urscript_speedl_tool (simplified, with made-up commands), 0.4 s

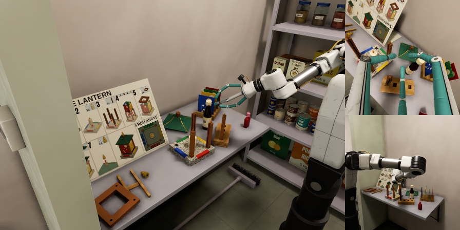R 236 571 1110, -75 57 32, 48 14 87, 41, tips 0 -27 199, 23 13 199, -23 14 200. Base. Camera 808, 0 50 86, 100 -1 0

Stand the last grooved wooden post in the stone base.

speedl(in_tool([-0.129, 0.001, -0.107, 0.30, 0.19, -0.49]), a=5)
rq_move(195)
set_thumb([0.000, 0.000, 0.000])
set_index([0.000, 0.000, 0.000])
set_middle([0.000, 0.000, 0.000])
set_base([0.000, 0.000, 0.000])
